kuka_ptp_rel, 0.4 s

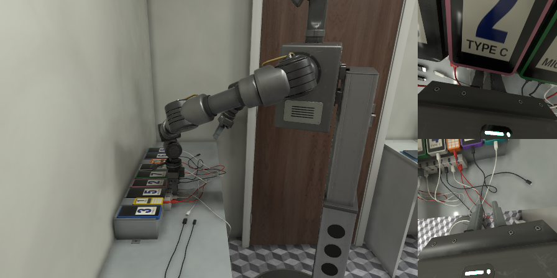R joints 60 49 -80 117 -56 -38 -71, 506 -227 985, 44 25 -86, 50 -87 0, 22. L joints 69 11 -108 60 -62 -7 -15, 547 146 838, -1 0 -100, 41 -91 0, 15. Torso joints 896. Base. Camera -43 1133 1502, 37 -86 -34, -92 -40 0

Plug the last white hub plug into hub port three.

R: PTP_REL {A1 -0.05, A2 0.18, A3 0.01, A4 0.30, A5 0.05, A6 -0.11, A7 0.05}
L: PTP_REL {A1 -0.09, A2 0.37, A3 0.27, A4 1.80, A5 -0.26, A6 -1.04, A7 1.16}
L: GRIP(0.0)
SET_base({forward 0.5, left 0.0, turn_left 0.04})
